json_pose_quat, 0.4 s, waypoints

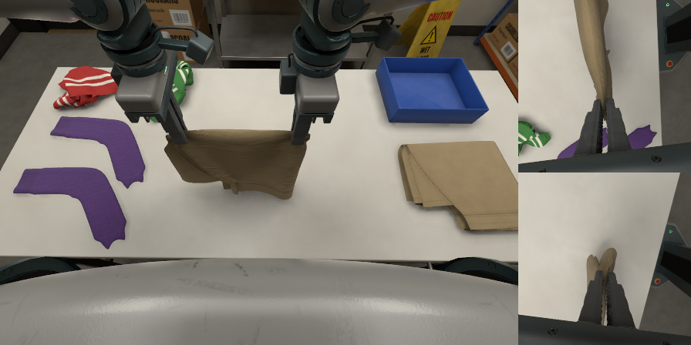R 395 -73 1071, 0 0 -100, -100 -1 0, 7. L 396 153 1072, 1 0 -100, -100 0 -1, 7. Base. Head 0 63. Camera 119 1 1456, 45 0 -89, 0 -100 0
{"right": {"position": [0.395, -0.073, 1.071], "rotation": [0.002, -0.709, 0.705, 0.000], "gripper": 0.007}, "left": {"position": [0.396, 0.153, 1.072], "rotation": [0.003, -0.708, 0.706, -0.004], "gripper": 0.007}, "base": [0.000, 0.000, 0.000], "head": [0.001, 1.097]}

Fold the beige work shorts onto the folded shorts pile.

{"right": {"position": [0.371, -0.094, 1.096], "rotation": [-0.002, -0.709, 0.705, 0.000], "gripper": 0.005}, "left": {"position": [0.370, 0.132, 1.096], "rotation": [0.000, -0.708, 0.706, -0.001], "gripper": 0.006}}
